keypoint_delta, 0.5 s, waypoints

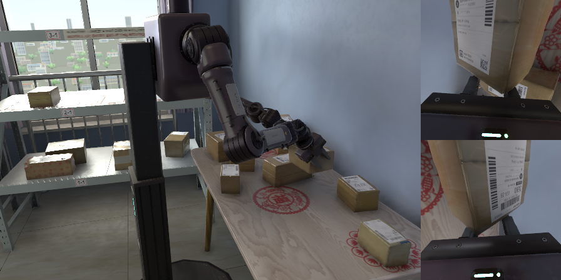R 434 512 1141, 65 73 22, 68 -68 26, 40. L 373 513 1304, 64 73 26, -68 68 -25, 39. Base. Camera 704, -1 34 94, 100 3 0

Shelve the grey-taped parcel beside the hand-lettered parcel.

R490354564494498519489498530 L479352541493500511489500522 B500500500
